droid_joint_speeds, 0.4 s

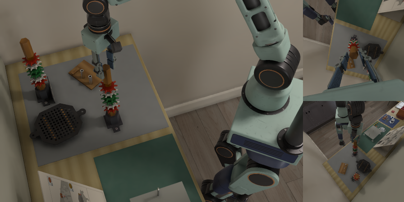R joints 6 26 27 92 -13 65 40, 520 129 1112, 0 0 -100, 27 96 0, 40. Torso joints 422. Base. Camera 89 828 2111, 21 -52 -83, -93 -37 0

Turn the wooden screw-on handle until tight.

[0.32, 0.10, 0.45, -0.01, -0.25, 0.06, -1.83, 0.71, -0.001, 0.000, 0.000, 0.000]
